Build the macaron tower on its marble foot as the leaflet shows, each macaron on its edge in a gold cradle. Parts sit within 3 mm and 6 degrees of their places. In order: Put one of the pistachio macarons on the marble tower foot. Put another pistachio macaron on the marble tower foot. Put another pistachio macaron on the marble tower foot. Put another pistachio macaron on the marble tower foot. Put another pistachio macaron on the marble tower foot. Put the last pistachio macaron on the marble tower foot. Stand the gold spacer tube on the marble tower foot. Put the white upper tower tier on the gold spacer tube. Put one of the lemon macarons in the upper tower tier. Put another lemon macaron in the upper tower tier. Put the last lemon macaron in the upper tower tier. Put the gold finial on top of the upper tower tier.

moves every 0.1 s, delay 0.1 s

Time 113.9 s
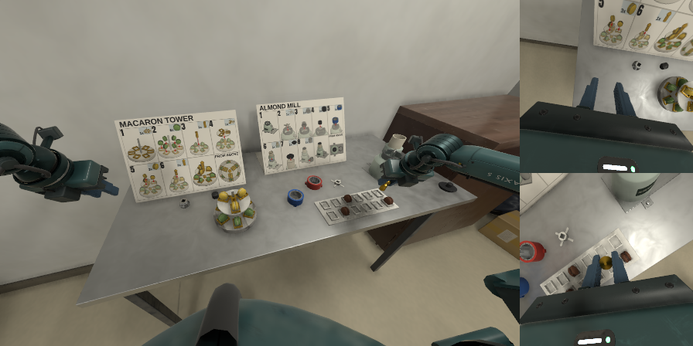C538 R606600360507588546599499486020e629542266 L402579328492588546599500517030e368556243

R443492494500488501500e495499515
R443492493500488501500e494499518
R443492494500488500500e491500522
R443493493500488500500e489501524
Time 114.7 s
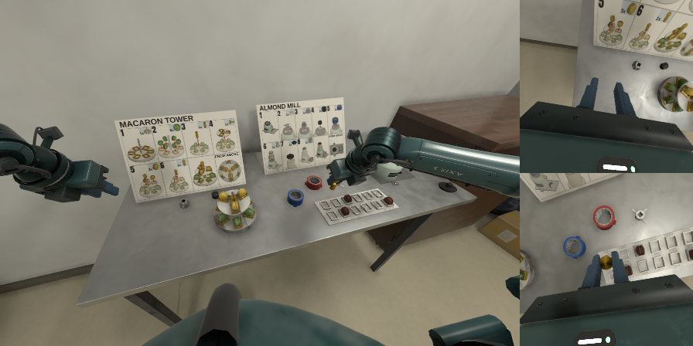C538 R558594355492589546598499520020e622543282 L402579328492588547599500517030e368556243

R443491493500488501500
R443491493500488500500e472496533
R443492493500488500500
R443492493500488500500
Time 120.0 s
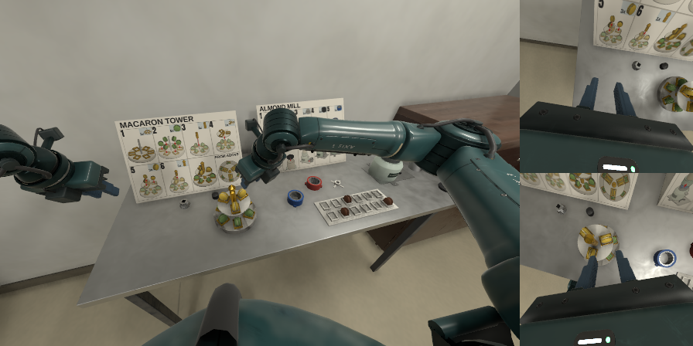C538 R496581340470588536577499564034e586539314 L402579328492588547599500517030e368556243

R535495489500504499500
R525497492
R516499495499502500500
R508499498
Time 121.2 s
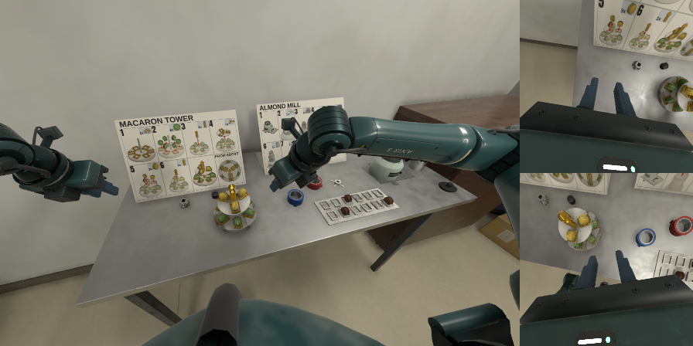C538 R513578335473589538581499559034e601537305 L402579328492588546599500517030e368556243

hold
hold
hold
hold
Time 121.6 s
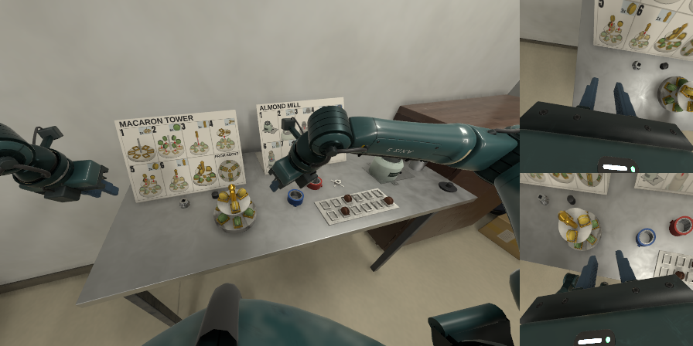C538 R513578335473589538581499559034e601537305 L402579328492588546599500517030e368556243

done
